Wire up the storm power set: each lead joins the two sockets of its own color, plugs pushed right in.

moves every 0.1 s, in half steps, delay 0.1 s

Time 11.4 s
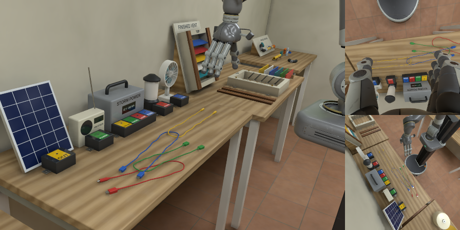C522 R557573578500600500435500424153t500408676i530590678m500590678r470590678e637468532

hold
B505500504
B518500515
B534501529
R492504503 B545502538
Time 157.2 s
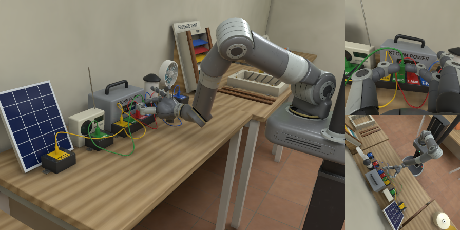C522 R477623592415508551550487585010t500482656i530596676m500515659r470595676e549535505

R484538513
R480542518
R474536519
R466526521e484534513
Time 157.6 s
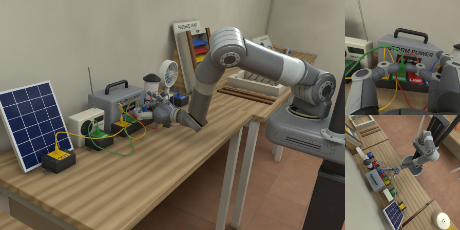C522 R473631595415508551550487585010t500482657i530595676m500515660r470595676e545541507

R461516521
R465506519
R474500514
R488500507
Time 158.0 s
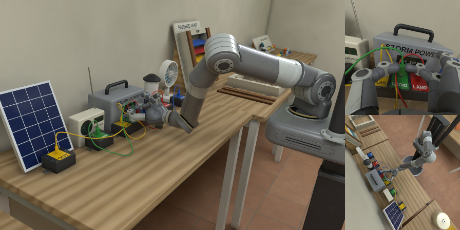C522 R465634600415508551550487585010t500482657i530595676m500515660r470595676e542547511

hold
R500498500t500524485m500462471
hold
R499504503500502500500
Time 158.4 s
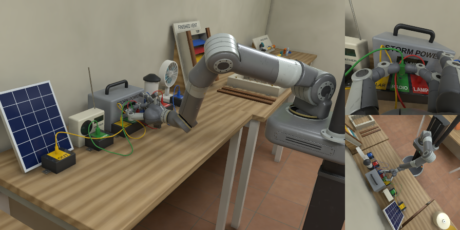C522 R464634600415508551550487585010t500482657i530595676m500515660r470595676e542547511

R495516507501504502500
R491524509
R493526508501502502500
R495520503
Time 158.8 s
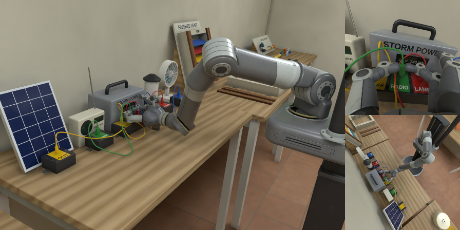C522 R463638602416507553552487584010t500482657i530595676m500515660r470595676e541552512

R495510496
R495502491
hold
hold
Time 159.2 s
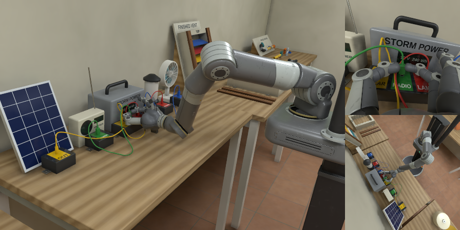C522 R462639601416506553552487584010t500482657i530595676m500515660r470595676e540553512

hold
R501502502
hold
R497504504
R497504504
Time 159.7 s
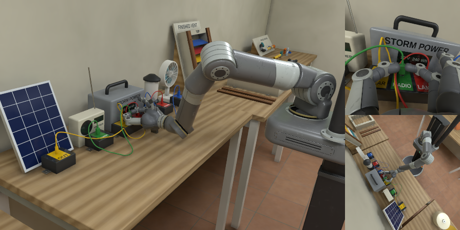C522 R462640601416506553552487584010t500482657i530595676m500515660r470595676e540553512

R499506503
R500506500
hold
hold
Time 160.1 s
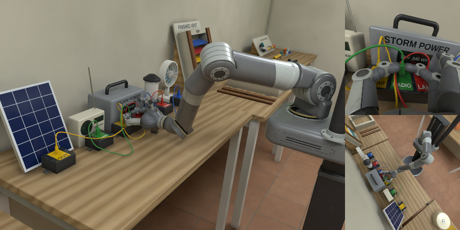C522 R462640601416506553552487584010t500482657i530595676m500515660r470595676e540554513

hold
R500508500
R500514500
R500518500
R500522500
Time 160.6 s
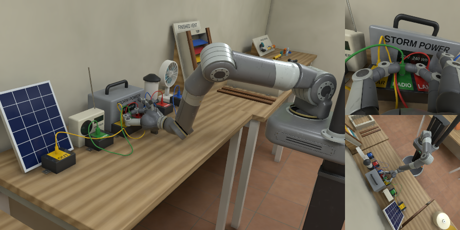C522 R462641601416506553552487584010t500482657i530595676m500515660r470595676e540555513

R500524500
R500524500
Rm500461469
hold
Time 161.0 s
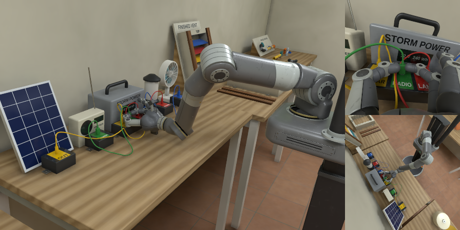C522 R462641601416506553552485584010t500482657i530595676m500516660r470595676e540555513

hold
hold
R500512500t500521486i500503499m500464473r500503499
R500504500496504505500t500511493i500513493m500478486r500509495e501506493
R497500499497524506500t500499499i500521488m500498497r500519490
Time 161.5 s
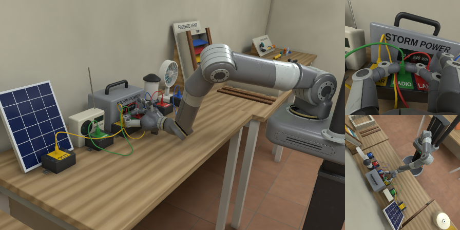C522 R462641601416507554552484584010t500482657i530596675m500515660r470595676e540555512

R495500496497546506500t500494501i500526483m500506500r500518490e509492475
R500488496490536510500t500494501m500506499r500518489
R498472501483516518500t500500501m500496498r500523482
R497472504487504518500t500511496i500500499m500479489r500509493
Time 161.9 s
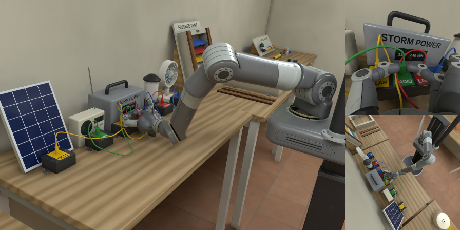C522 R463640601428506569569491572016t500481656i530623659m500521660r470614666e542551509

Rt500520490i500495504m500466479r500497502
Rt500524485i500492506m500466474r500492506
R500500500t500495504i500504497m500506507r500504497
Rm500501506
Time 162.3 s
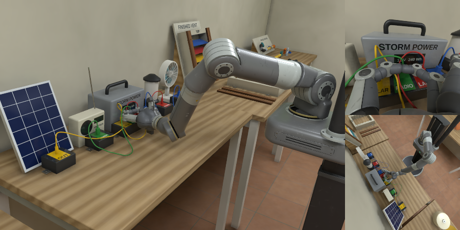C522 R463637601428505570570498572000t500489653i530618663m500507654r470616664e542550509

Rt500493504
Rm500498503
Rm500496501
hold
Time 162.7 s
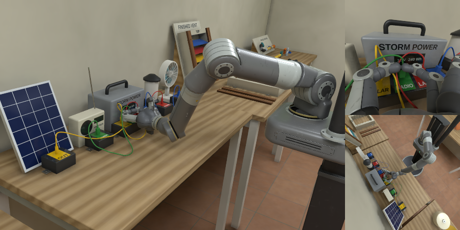C522 R463637601428505570570498572000t500483658i530625657m500507660r470625657e542550509

Rt500510496i500498501m500489493r500498502
R502506504t500519489i500495504m500477481r500495504
R503512505t500527482i500492507m500467469r500491507
R502512504t500524484i500492506m500468471r500492507
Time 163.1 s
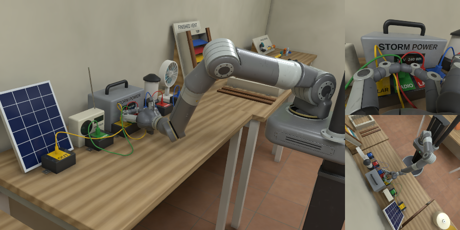C522 R463638601428505570570498572000t500486656i530621660m500503658r470622660e542551509

R502512504t500522486i500492506m500469474r500492506
R502514504t500522486i500492506m500468473r500492506
R502516504t500522485i500492505m500468472r500492506
R502518504i500492505m500467472r500492505
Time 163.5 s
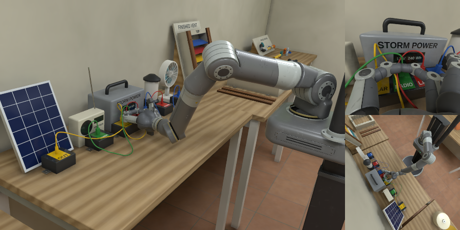C522 R463638601428504570570498572000t500488656i530613666m500503658r470614666e541552509

Ri500492505r500492505
Ri500492505r500495504
Ri500492504r500493504
Ri500495503r500493504
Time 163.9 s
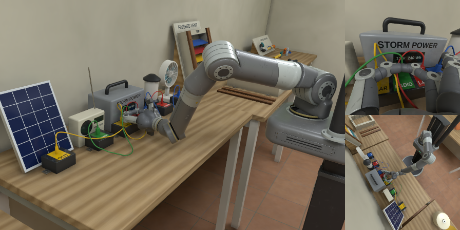C522 R463638601428504570570497572000t500488656i530603673m500503658r470609669e541552509

R504516503i500497501r500495503
Ri500497501r500495503
R504516503i500498501r500495503
Ri500497501r500495502
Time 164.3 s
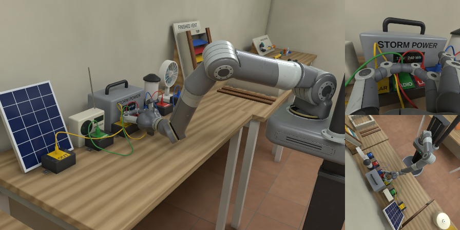C522 R463638601428504570570497572000t500488656i530598675m500503658r470605672e541552509

Rr500496502
Rr500496502
R504514503r500495502
R501508502t500517489i500505497m500474479r500499500
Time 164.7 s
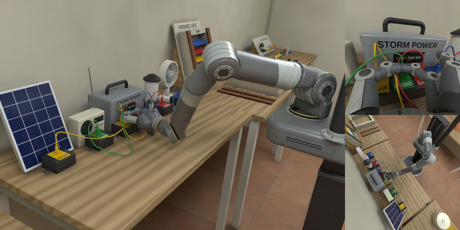C522 R464638601428504570569497572000t500488656i530595676m500503658r470602673e541552509

R500502500t500504496i500518490m500494493r500506497
R500498500t500492502i500521488m500513501r500519488
Rt500490502i500518489m500517502r500515491
R500498500504500500500i500514489r500514489
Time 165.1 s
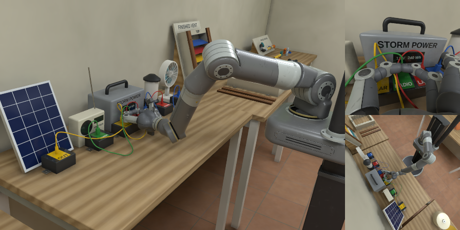C522 R464638601428505570570497572000t500485656i530612667m500508657r470612667e542551509

R500498500511500494500i500511491r500511491
R500500500511500494500r500508493
Rt500498500i500504497
Rr500501499
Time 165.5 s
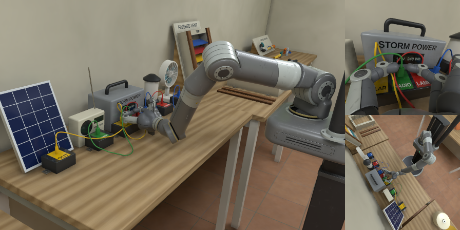C522 R464638601428503570569491571019t500479657i530624657m500520660r470624657e542553508

Rt500497501
Rt500500501m500498500
R495498503496502502500t500502500i500499501m500496498r500499501
R491494505491504505500t500507498i500494505m500489495r500494505
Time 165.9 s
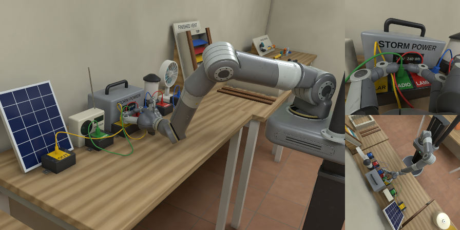C522 R464638601428503570569491572018t500479657i530625657m500520660r470624657e542552508

R490494507491504505500t500511495i500493506m500483491r500493506
R491498509t500498502i500501499m500502502r500501499
hold
Rt500492504m500512507
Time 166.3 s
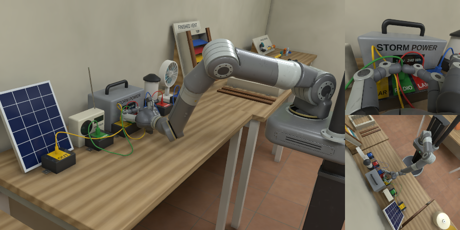C522 R462637603430504571571497571002t500485655i530621660m500510656r470621660e541551510

R497502499t500493503m500506503
Rt500494502m500502501
Rr500501499
Rt500501501m500497499
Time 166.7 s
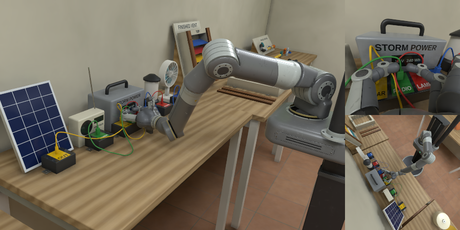C522 R463637603429504571571497571016t500480658i530624657m500519661r470624658e541551510

Rt500505500m500494499
hold
Rt500505500m500495500
Rm500496500
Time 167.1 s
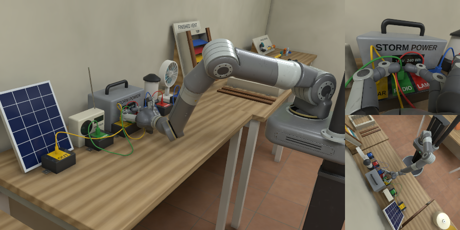C522 R462637603429504571570497571007t500484658i530624657m500514660r470625657e541551510

Rt500503500m500496500
Rt500498500m500495500
Rt500498500m500495500
Rt500502499m500497498
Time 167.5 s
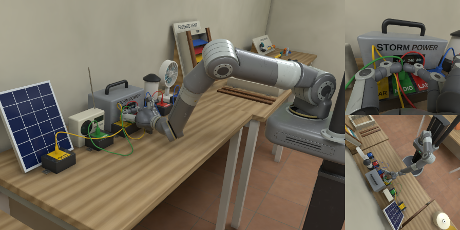C522 R462637603429504571571497571001t500486658i530624657m500510660r470625657e541551510

Rt500504498i500498502m500496497r500497503
Ri500496503r500496504
Ri500495504r500495504
Rt500503499r500497502
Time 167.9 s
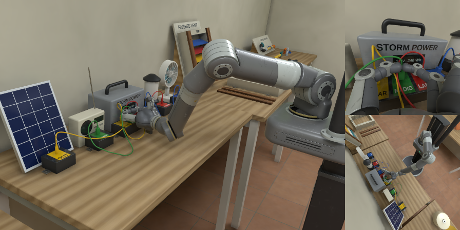C522 R462637603429504571571496571000t500486657i530622659m500509659r470622659e541551510

Ri500498502r500499500
Rr500499501
Rm500496498
hold
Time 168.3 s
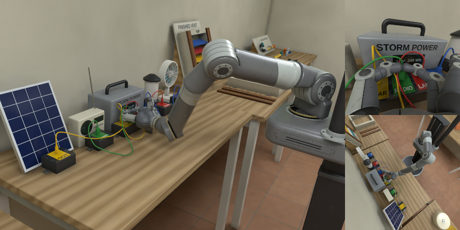C522 R462637603430504571571496571000t500487658i530619662m500509659r470620661e541551510

R498502501
R498506501
R501510502
R501514502
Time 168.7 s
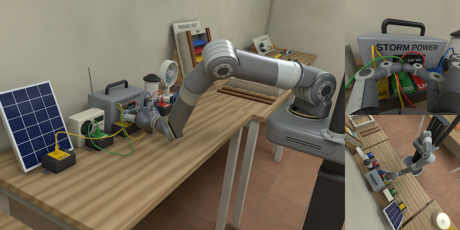C522 R462637603429504571571497571000t500487658i530619662m500509660r470619662e541551510

R500518500
R499518503
R499520503
hold
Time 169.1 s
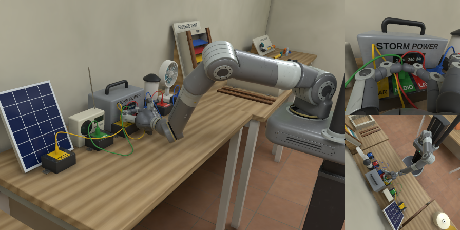C522 R462638603429504571571497571000t500487658i530619662m500509659r470619662e541553510

hold
R500510500m500497499
R500500500t500498500i500502498m500502500r500502498
R500498500t500493500i500505496m500508500r500505496
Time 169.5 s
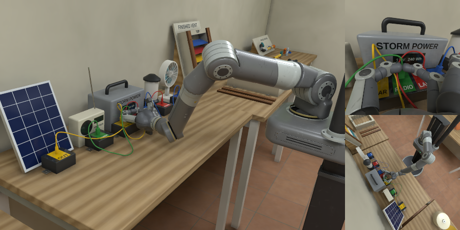C522 R462638603429505571571497571000t500487658i530619662m500509659r470619662e541551510

R498500501502502499500t500490501i500506495m500511501r500506495
R498500501507502496500t500490501m500510501
R500500496511500494500t500491501
R515498485t500492501
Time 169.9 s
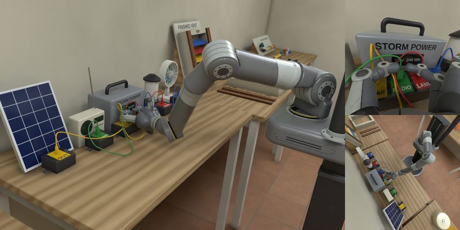C522 R463637603430503571571493570017t500480657i530624657m500520660r470625657e541552509

R536496474501498497500t500493501
R560490464495494496500t500496501
R575484458489488492500t500497500m500503500
R587480456483482489500t500491500m500512500
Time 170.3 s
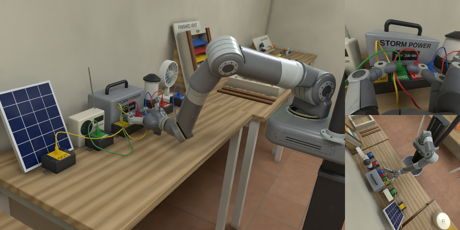C522 R472636596427507568568492573024t500474658i530624657m500521660r470625657e544548505

R593476453476478485500t500486505m500520509
R591470454476478485500t500483514m500522516
R581468457482482487500t500484516
R569470463489488492500m500507508
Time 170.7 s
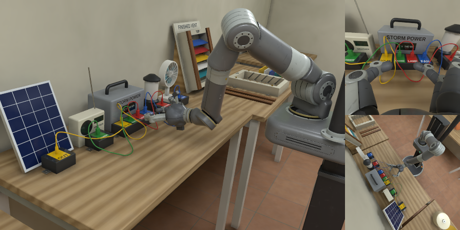C522 R494630585419526552554499584064t500458669i530624657m500544674r470625657e555522507

R556472468494494497500
R543476475e531466490
R534482482e523478488
R518490491e512490493
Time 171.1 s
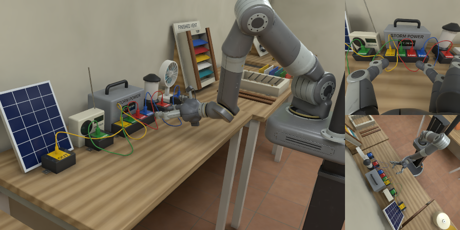C522 R504625579418529549552500586071t500451675i530624657m500546676r470625657e562514506

Re504498498
hold
hold
hold
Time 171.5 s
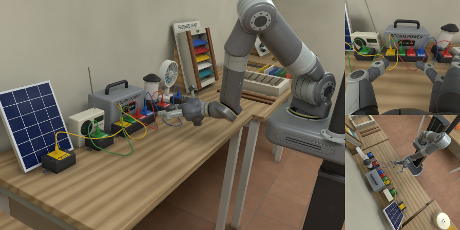C522 R504624578418529550552500585070t500452675i530624657m500546676r470625657e562513506

hold
hold
hold
hold
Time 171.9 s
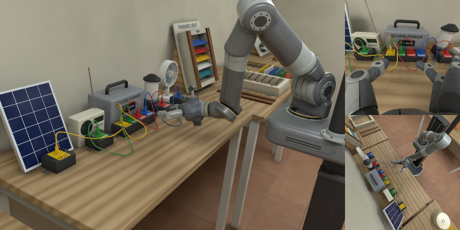C522 R504624579418529550552500585070t500452675i530624657m500546676r470625657e562513506

hold
hold
hold
hold
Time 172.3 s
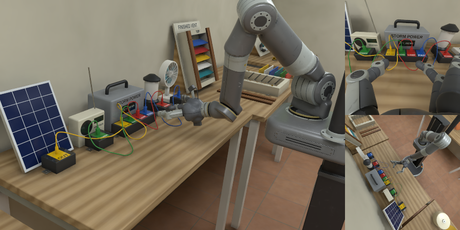C522 R504624579418529550552500585070t500452675i530624657m500546676r470625657e562513506

done
